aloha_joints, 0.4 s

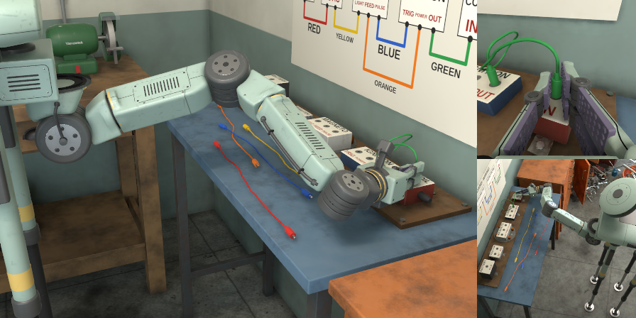R joints 5 108 119 83 -36 -98 63, 894 -278 77, 90 41 -14, 41 -91 0, 11. Torso joints 588. Base. Camera 235 -1085 542, 30 86 -41, 94 -33 -1
[0.086, 1.881, 2.080, 1.444, -0.626, -1.702, 1.105, 0.09, 0.588, 0.000, 0.000, 0.000]

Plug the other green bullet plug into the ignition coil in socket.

[0.085, 1.882, 2.083, 1.444, -0.624, -1.701, 1.109, 0.19, 0.589, 0.000, 0.000, 0.000]
